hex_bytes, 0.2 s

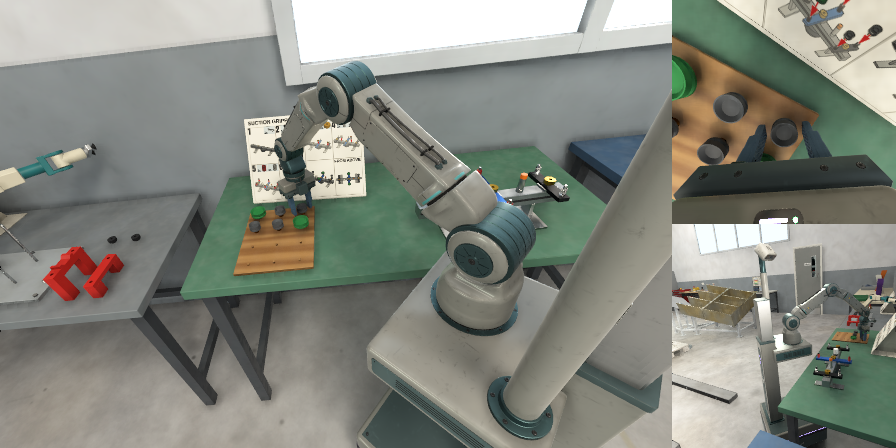R -175 617 860, 0 100 1, 81 -1 58, 50. Base. Camera 1451, -6 63 77, 100 9 0

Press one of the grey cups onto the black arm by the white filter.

8038018098008008008B0800800800
